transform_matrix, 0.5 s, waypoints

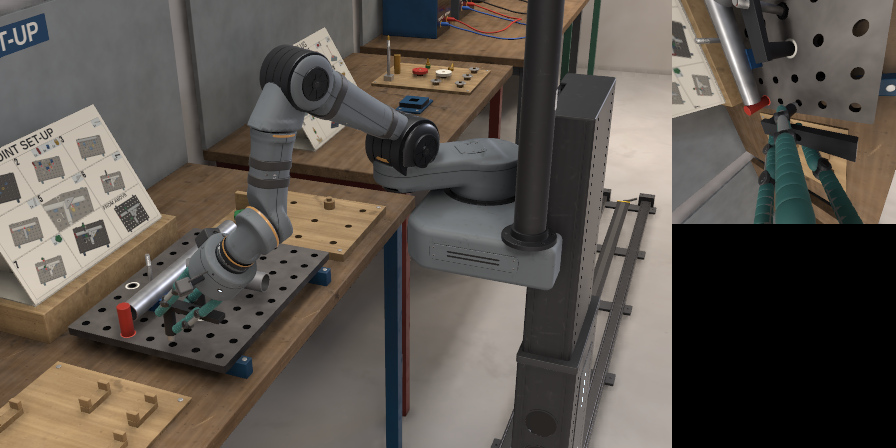R 518 375 104, 68 -1 -73, -63 -51 -58, 35. Base. Camera -300 1414 917, 38 -81 -45, -91 -41 -4
matrix: 0.368 -0.630 0.684 0.518 -0.858 -0.513 -0.011 0.375 0.358 -0.582 -0.730 0.104; gripper: 0.035
base: 0.000 0.000 0.000

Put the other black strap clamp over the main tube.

matrix: 0.373 -0.633 0.678 0.560 -0.857 -0.515 -0.009 0.342 0.355 -0.578 -0.735 0.179; gripper: 0.025
